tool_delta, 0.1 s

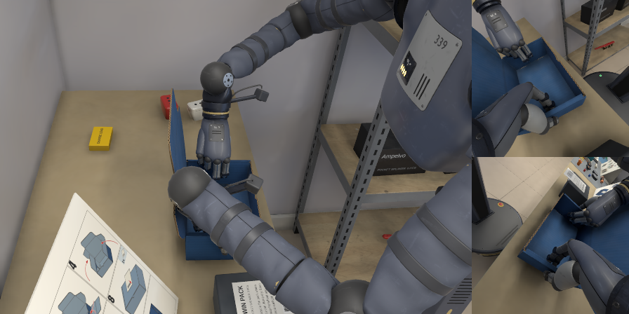R 15 675 788, -2 97 23, 7 23 -97, 5, tips 15 38 123, 23 58 123, 6 58 122, -10 42 58, -21 41 53. L 32 684 572, 28 94 -21, 4 -23 -97, 4, tips 15 -31 125, 23 -50 124, 8 -51 123, -10 -43 54, -22 -42 50. Base. Camera 723, 5 63 78, 100 -8 0

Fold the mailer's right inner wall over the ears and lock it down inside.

R499505515492500500496t503522491i499496499m500497500r500501499l500501499 L502501515498502500496t504464485i497512494m497512495r499501502l500500500 B500500500
